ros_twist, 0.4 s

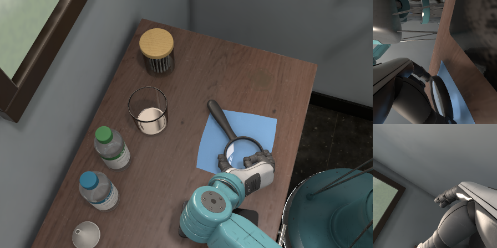R 417 -88 276, 33 94 -3, 90 -33 -28, 96, tips 15 -12 123, 21 106 124, 4 106 125. L 251 372 22, 70 -24 -67, 34 94 2, 53, tips 16 -1 125, 16 -93 125, 6 -45 63. Camera 68 575 763, 37 -16 -91, -44 -90 -2

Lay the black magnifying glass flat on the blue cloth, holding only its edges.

right_twist: {linear: {x: 0.000, y: 0.000, z: 0.000}, angular: {x: 0.00, y: 0.00, z: 0.00}}
right_gripper: {position: 0.096}
right_thumb: {thumb_x: 0.000, thumb_y: 0.000, thumb_z: 0.000}
right_index: {index_x: 0.000, index_y: 0.000, index_z: 0.000}
right_middle: {middle_x: 0.000, middle_y: 0.000, middle_z: 0.000}
left_twist: {linear: {x: 0.000, y: 0.000, z: -0.022}, angular: {x: 0.00, y: 0.00, z: 0.00}}
left_gripper: {position: 0.037}
left_thumb: {thumb_x: 0.000, thumb_y: 0.000, thumb_z: 0.000}
left_index: {index_x: 0.000, index_y: 0.000, index_z: 0.000}
left_middle: {middle_x: 0.000, middle_y: 0.000, middle_z: 0.000}
